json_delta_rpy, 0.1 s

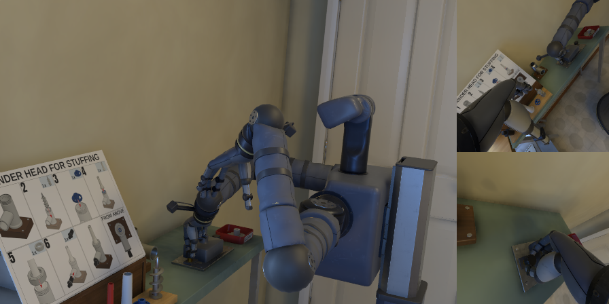R 494 61 43, 0 0 -100, 69 -72 0, 10, tips 13 29 124, 16 65 125, 6 44 64, -10 41 57, -21 40 52. L 251 350 317, 0 0 -100, -94 34 0, 96, tips 15 12 123, 21 -106 124, 4 -106 125, -13 -107 122, -28 -104 102. Base. Camera -262 1520 669, 40 -90 -19, -91 -42 7

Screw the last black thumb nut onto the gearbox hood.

{"right": {"rotation": {"roll": 0.0, "pitch": 0.2, "yaw": -0.3}, "grip": 0.00, "thumb": {"thumb_x": 1.0, "thumb_y": -0.4, "thumb_z": 0.7}, "little": {"little_x": -0.3, "little_y": 1.0, "little_z": -0.7}}}
